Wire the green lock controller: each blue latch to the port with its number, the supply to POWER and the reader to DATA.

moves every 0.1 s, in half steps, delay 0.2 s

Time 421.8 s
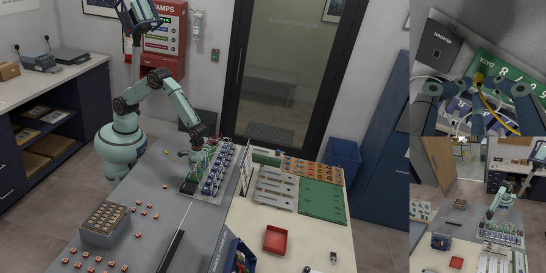C531 R510765585500600500528500596018t500483646i515509646m486508647e455653630

Rt500504500i496497500
Rt500500501i500499499m501499499
Rt500504498i494496497m507496496
Rt500502500i498499500m501500500
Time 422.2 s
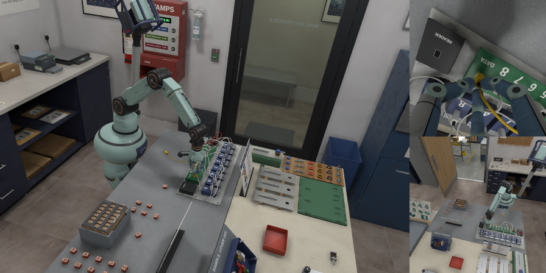C531 R510765585500600500528500596008t500488646i511506647m491505647e455653630

Rt500506498i493496497m507496497
Rt500503499i494497497m506497497
R500502500t500503499i494497497m507497497
R500508500t500498501i500501501m499502501
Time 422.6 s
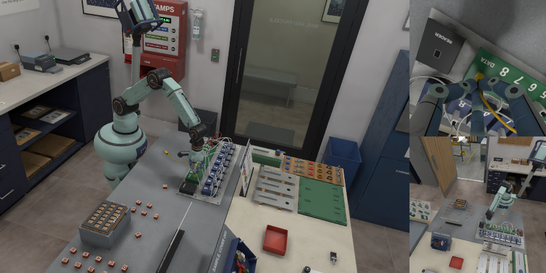C531 R510765585500600500528500596002t500491645i509504646m492503646e455653630

R500516500
R498522501t500499501i500502502m498503501
R498526501
R500530500m499503501
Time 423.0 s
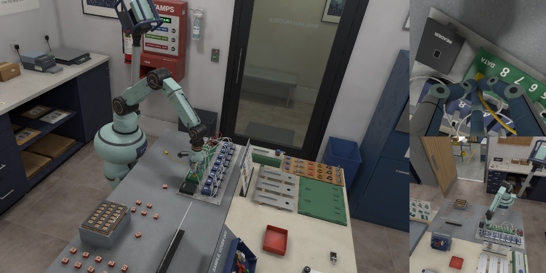C531 R510766585500600500528500596003t500490646i509504646m492504646e456653630

R502532499i500502501
R500532497i500503502m500503502
R500534497
Ri500503503m500504503
